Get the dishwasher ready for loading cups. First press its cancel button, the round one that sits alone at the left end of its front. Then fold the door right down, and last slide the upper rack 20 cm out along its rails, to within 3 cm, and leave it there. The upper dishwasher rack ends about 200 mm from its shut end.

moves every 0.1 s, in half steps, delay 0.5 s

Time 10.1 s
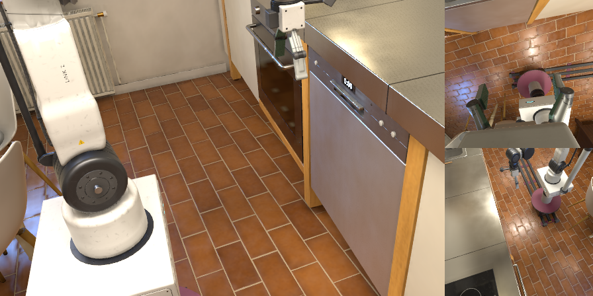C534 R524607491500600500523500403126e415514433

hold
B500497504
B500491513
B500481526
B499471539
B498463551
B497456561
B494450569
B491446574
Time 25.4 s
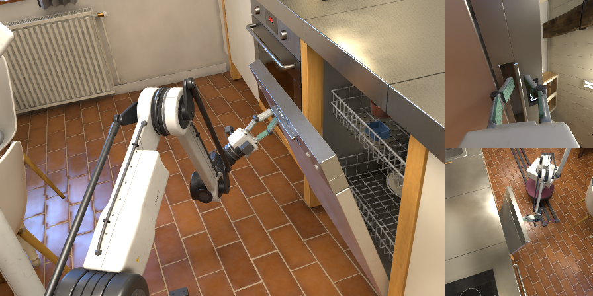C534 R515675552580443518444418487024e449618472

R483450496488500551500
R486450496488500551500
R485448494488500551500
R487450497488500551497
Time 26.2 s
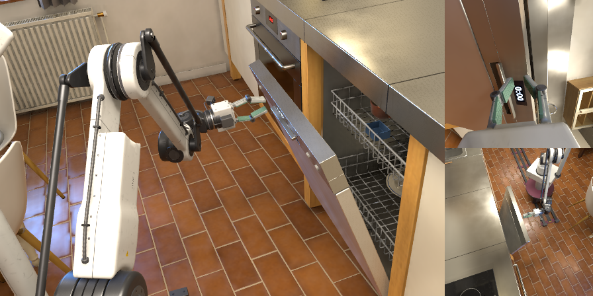C534 R508662550597497522497400499024e436583453

R540466508488498551500
R545468510489498553497
R546468511489500553500
R549470512488500551495
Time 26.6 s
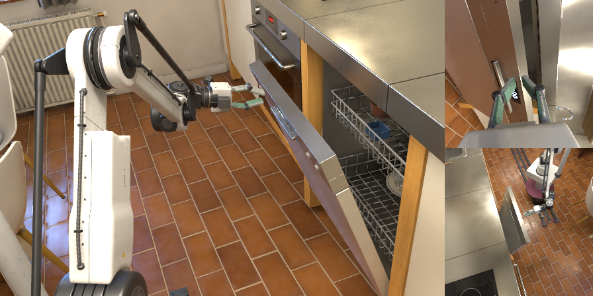C534 R507655550594526521525403505016e434569440

R551474512490500550500
R554480512490498550500
R557488513491498552500
R561494514489498553500
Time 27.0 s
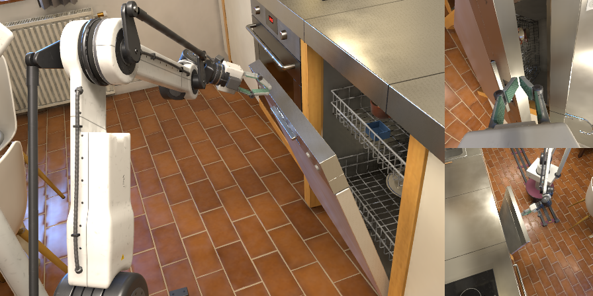C534 R513650551583552519551415512005e437563430

R564498515488500551500
R558506514488500551500
R549518512490500550500
R526544507491500552500
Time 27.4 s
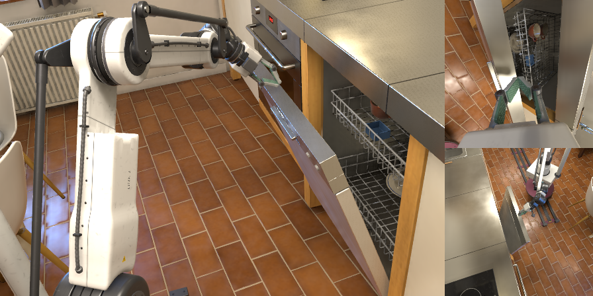C534 R521646553566574514572433516000e442563429

R500572500491500552500
R469588494490500547500
R440586487492498540500
R418574482493498532500
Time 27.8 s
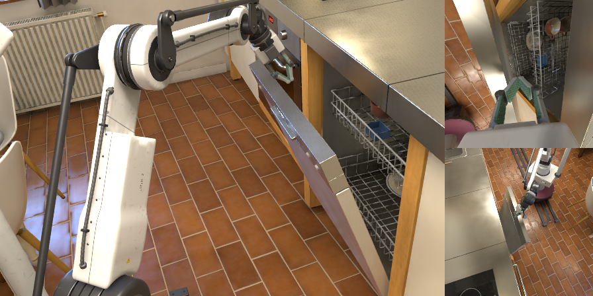C534 R530646556543590509588456520000e452568434

R403566479495500525500
R393562477495500519500
R386558475496500514500
R379564473498500510500
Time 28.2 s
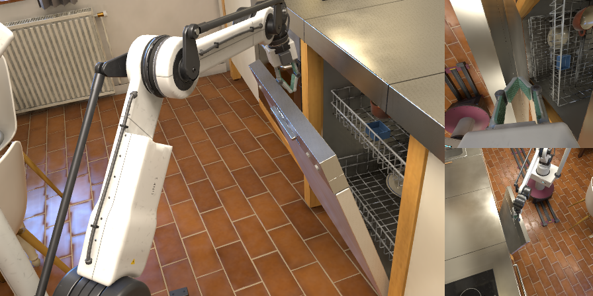C534 R530656555518598504596482521000e461577440

R373570472
R368578472498500501500
R368582472
R371588472
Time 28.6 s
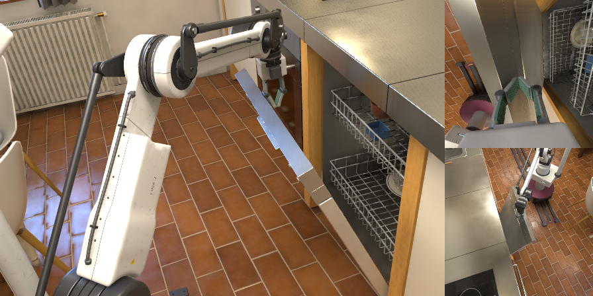C534 R518664553504600502597495522000e460576440

R373590472
R376596473
R379598473
R385604473
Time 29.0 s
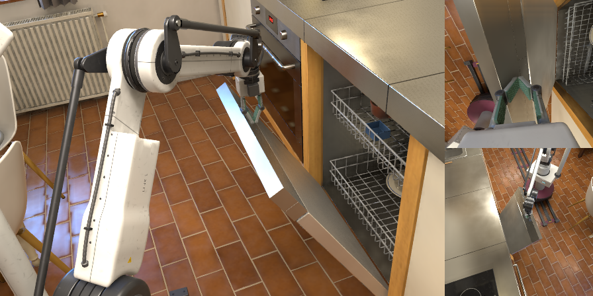C534 R497676548500600500597500522000e453572438

R387606474
R393610474
R397614476
R401618478
